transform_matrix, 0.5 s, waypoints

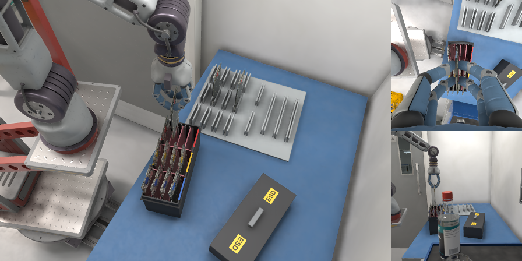R 632 19 290, -3 1 -100, 100 -1 -3, 0, tips 18 -7 146, 18 9 146, -18 8 146, -18 -8 146. Base. Camera 763 -469 916, -8 54 -84, 99 14 0
matrix: 0.012 0.999 -0.032 0.632 1.000 -0.012 0.011 0.019 0.010 -0.032 -0.999 0.290; gripper: 0.000; thumb: 0.018 -0.007 0.146; index: 0.018 0.009 0.146; middle: -0.018 0.008 0.146; ring: -0.018 -0.008 0.146
base: 0.000 0.000 0.000

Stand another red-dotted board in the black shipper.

matrix: 0.004 1.000 -0.030 0.633 1.000 -0.004 0.003 0.019 0.002 -0.030 -1.000 0.206; thumb: 0.018 0.006 0.139; index: 0.018 -0.009 0.137; middle: -0.018 -0.011 0.136; ring: -0.018 0.011 0.136
